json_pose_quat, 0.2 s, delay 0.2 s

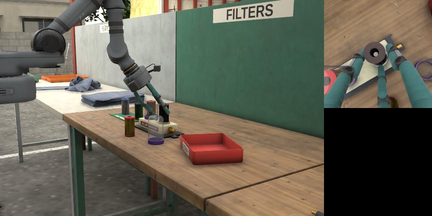R 632 -97 91, 55 -20 -81, 9 -95 29, 52. Camera -85 -1258 357, 52 84 -18, 85 -53 0
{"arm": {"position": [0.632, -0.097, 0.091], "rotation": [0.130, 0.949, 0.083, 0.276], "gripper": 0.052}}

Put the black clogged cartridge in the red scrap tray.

{"arm": {"position": [0.632, -0.097, 0.095], "gripper": 0.043}}
